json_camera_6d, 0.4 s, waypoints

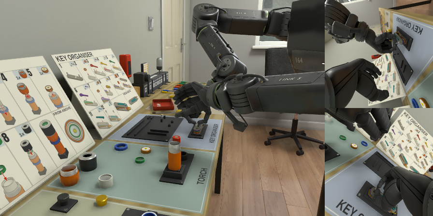R 108 54 815, 0 98 22, -96 -6 28, 0, tips 15 30 90, 15 47 92, 5 37 59, -8 34 53, -18 33 48. L 46 3 696, -84 42 35, -10 51 -85, 40, tips 13 -13 105, 18 -66 105, 3 -66 105, -10 -67 102, -23 -68 92. Base. Camera 307, -1 -96 -27
{"right": {"position": [0.108, 0.054, 0.815], "rotation": [-0.286, 0.207, -0.936, -0.958, -0.064, 0.279], "gripper": 0.000, "thumb": [0.015, 0.030, 0.090], "index": [0.015, 0.047, 0.092], "middle": [0.005, 0.037, 0.059], "ring": [-0.008, 0.034, 0.053], "little": [-0.018, 0.033, 0.048]}, "left": {"position": [0.046, 0.003, 0.696], "rotation": [0.533, 0.753, 0.385, -0.103, 0.509, -0.855], "gripper": 0.040, "thumb": [0.013, -0.013, 0.105], "index": [0.018, -0.066, 0.105], "middle": [0.003, -0.066, 0.105], "ring": [-0.010, -0.067, 0.102], "little": [-0.023, -0.068, 0.092]}, "base": [0.000, 0.000, 0.000]}

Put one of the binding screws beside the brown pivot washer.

{"right": {"position": [0.109, 0.057, 0.816], "rotation": [-0.285, 0.193, -0.939, -0.958, -0.071, 0.276], "gripper": 0.000, "thumb": [0.014, 0.033, 0.090], "index": [0.016, 0.046, 0.091], "middle": [0.005, 0.037, 0.059], "ring": [-0.008, 0.034, 0.053], "little": [-0.018, 0.033, 0.048]}, "left": {"position": [0.047, 0.003, 0.696], "rotation": [0.533, 0.754, 0.385, -0.103, 0.509, -0.855], "gripper": 0.040, "thumb": [0.013, -0.013, 0.105], "index": [0.018, -0.066, 0.106], "middle": [0.003, -0.066, 0.105], "ring": [-0.010, -0.066, 0.102], "little": [-0.023, -0.068, 0.092]}, "base": [0.000, 0.000, 0.000]}
